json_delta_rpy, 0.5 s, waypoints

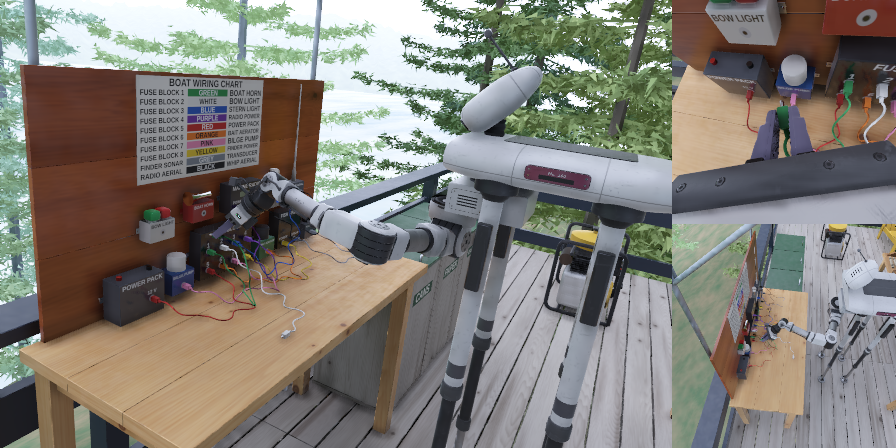R 815 312 235, 65 25 -72, 35 -94 0, 13. Base. Camera -112 1384 732, 44 -85 -30, -87 -49 11

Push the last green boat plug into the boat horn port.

{"arm": {"position": {"x": 55.3, "y": -71.6, "z": 25.4}, "rotation": {"roll": -0.3, "pitch": -0.5, "yaw": -20.4}, "grip": 0.00}, "base": {"forward": -0.1, "left": 0.0, "turn_left": 0.0}}
